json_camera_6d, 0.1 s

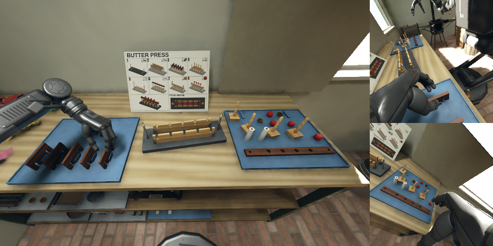R 465 38 284, 1 70 71, 10 -71 69, 96, tips 15 -12 123, 21 106 124, 4 106 125, -13 107 122, -28 104 102. L -302 86 498, 2 94 35, -100 2 0, 27, tips 15 -26 125, 24 -68 126, 6 -68 125, -10 -40 66, -21 -39 59. Base. Head 6 37. Camera 497, -2 -70 -72
{"right": {"position": [0.465, 0.038, 0.284], "rotation": [-0.995, -0.061, 0.078, 0.099, -0.712, 0.695], "gripper": 0.096, "thumb": [0.015, -0.012, 0.123], "index": [0.021, 0.106, 0.124], "middle": [0.004, 0.106, 0.125], "ring": [-0.013, 0.107, 0.122], "little": [-0.028, 0.104, 0.102]}, "left": {"position": [-0.302, 0.086, 0.498], "rotation": [0.008, 0.352, -0.936, -1.000, 0.022, 0.000], "gripper": 0.027, "thumb": [0.015, -0.026, 0.125], "index": [0.024, -0.068, 0.126], "middle": [0.006, -0.068, 0.125], "ring": [-0.010, -0.040, 0.066], "little": [-0.021, -0.039, 0.059]}, "base": [0.000, 0.000, 0.000], "head": [0.100, 0.648]}

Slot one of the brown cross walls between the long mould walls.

{"right": {"position": [0.465, 0.038, 0.285], "rotation": [-0.995, -0.061, 0.079, 0.099, -0.712, 0.695], "gripper": 0.096, "thumb": [0.015, -0.012, 0.123], "index": [0.021, 0.106, 0.124], "middle": [0.004, 0.106, 0.125], "ring": [-0.013, 0.107, 0.122], "little": [-0.028, 0.104, 0.102]}, "left": {"position": [-0.302, 0.095, 0.506], "rotation": [0.008, 0.353, -0.935, -1.000, 0.022, 0.000], "gripper": 0.027, "thumb": [0.015, -0.026, 0.125], "index": [0.024, -0.068, 0.126], "middle": [0.006, -0.068, 0.125], "ring": [-0.010, -0.040, 0.066], "little": [-0.021, -0.039, 0.060]}, "base": [0.000, 0.000, 0.000], "head": [0.100, 0.648]}
